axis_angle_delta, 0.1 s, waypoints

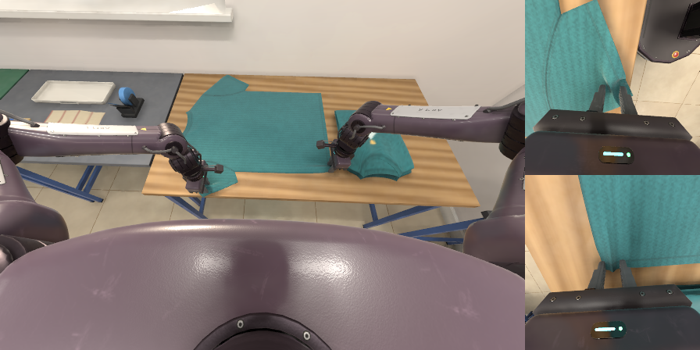R 483 -272 14, 1 0 -100, 100 0 1, 25. L 370 240 14, 0 -1 -100, -100 0 0, 25. Base. Camera 116 3 665, 44 2 -90, 4 -100 0

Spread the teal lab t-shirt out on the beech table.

right position: -0.1 -0.1 -0.2; rotation: 0.08 -0.42 0.90 0.2; gripper: 2.0
left position: -0.1 0.1 -0.2; rotation: 0.86 -0.51 0.09 0.6; gripper: 2.0
base: 0.1 0.0 0.0
